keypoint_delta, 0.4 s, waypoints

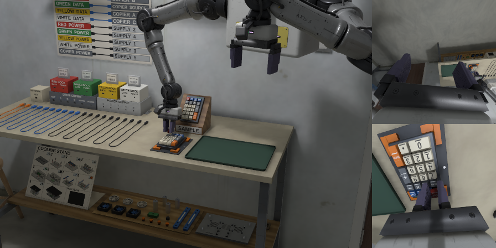R -69 741 1898, -6 98 -17, -93 0 37, 18. L 175 263 1125, 0 100 0, -79 0 62, 94. Base. Camera 800, 0 35 94, 100 -1 0

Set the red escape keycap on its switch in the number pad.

R499503501496501501505501498 L500500500 B500500500
